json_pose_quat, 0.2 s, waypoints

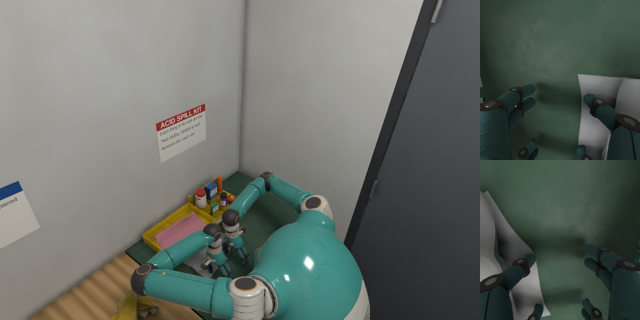R 325 -50 22, -14 0 -99, -99 0 14, 75, tips 0 -46 146, 12 46 147, -12 46 146. L 326 61 23, -15 1 -99, 99 -2 -15, 74, tips 0 45 145, 12 -46 147, -12 -46 147. Base. Camera -188 652 1117, 49 -68 -55, -80 -60 3
{"right": {"position": [0.325, -0.050, 0.022], "rotation": [0.047, 0.705, -0.706, -0.049], "gripper": 0.075, "thumb": [0.000, -0.046, 0.146], "index": [0.012, 0.046, 0.147], "middle": [-0.012, 0.046, 0.146]}, "left": {"position": [0.326, 0.061, 0.023], "rotation": [0.056, -0.713, -0.697, 0.048], "gripper": 0.074, "thumb": [0.000, 0.045, 0.145], "index": [0.012, -0.046, 0.147], "middle": [-0.012, -0.046, 0.147]}, "base": [0.000, 0.000, 0.000]}

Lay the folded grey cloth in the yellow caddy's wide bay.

{"right": {"position": [0.325, -0.050, 0.026], "rotation": [0.048, 0.705, -0.706, -0.050], "gripper": 0.074}, "left": {"position": [0.327, 0.061, 0.022], "rotation": [0.057, -0.713, -0.697, 0.049], "gripper": 0.077, "thumb": [0.000, 0.048, 0.145]}}
